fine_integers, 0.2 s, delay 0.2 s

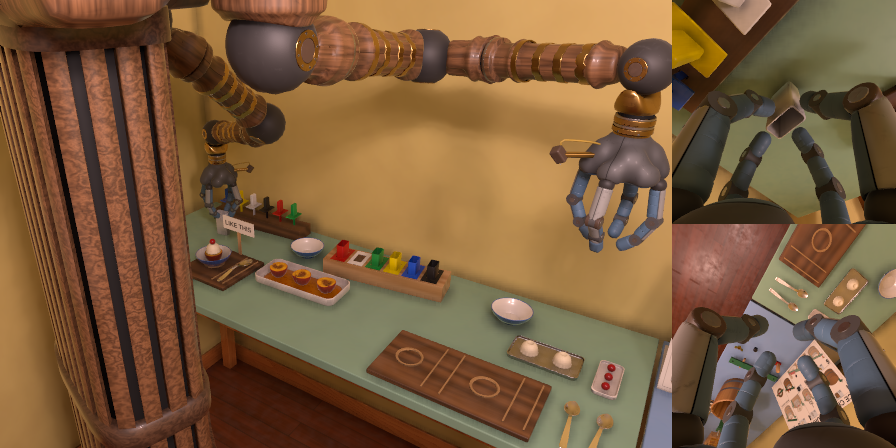R 554 -546 471, 0 0 -100, 100 9 0, 55, tips 0 -37 179, 27 0 179, 0 37 179, -27 0 179. L 470 719 89, 0 -1 -100, 43 -90 0, 55, tips 0 38 179, 27 0 178, 0 -37 179, -27 0 178. Base. Camera -351 -918 898, 57 70 -43, 78 -63 1
55437,-54614,47122,21162,23207,16,5533,0,-3746,17928,2732,1,17855,34,3747,17918,-2738,16,17899,47038,71852,8936,30588,6957,-37,5480,0,3768,17872,2734,6,17843,-1,-3672,17871,-2715,8,17830,0,0,0

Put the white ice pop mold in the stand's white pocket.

55434,-54632,47116,21163,23206,17,5517,0,-3745,17932,2653,-15,17855,34,3737,17922,-2762,16,17913,47008,71806,8560,30594,6966,-2,5507,0,3827,17889,2744,6,17839,-1,-3621,17854,-2729,8,17828,-4,5,-3
